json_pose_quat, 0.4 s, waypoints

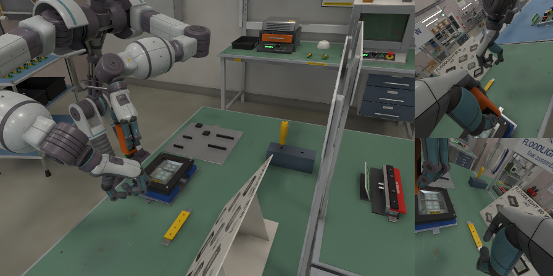R 674 -554 967, 1 1 -100, 69 72 1, 5, tips 24 40 134, 26 76 135, 9 54 92. L 522 -384 1027, 0 0 -100, -92 40 0, 34, tips 34 -28 153, 32 -86 155, 9 -80 153. Base. Camera 1210 -995 1550, -44 73 -51, 87 50 -3
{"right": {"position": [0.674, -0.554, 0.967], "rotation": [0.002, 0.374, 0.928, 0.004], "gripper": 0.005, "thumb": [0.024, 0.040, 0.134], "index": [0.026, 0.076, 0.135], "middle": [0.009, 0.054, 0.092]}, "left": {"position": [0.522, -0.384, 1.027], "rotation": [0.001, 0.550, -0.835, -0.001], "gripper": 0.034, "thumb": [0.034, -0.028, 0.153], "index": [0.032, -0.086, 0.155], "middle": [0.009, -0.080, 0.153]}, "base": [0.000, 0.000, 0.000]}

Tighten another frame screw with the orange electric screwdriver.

{"right": {"position": [0.673, -0.554, 0.967]}, "left": {"position": [0.522, -0.384, 1.025], "gripper": 0.020, "thumb": [0.034, -0.067, 0.140], "index": [0.031, -0.064, 0.148], "middle": [0.008, -0.066, 0.147]}}
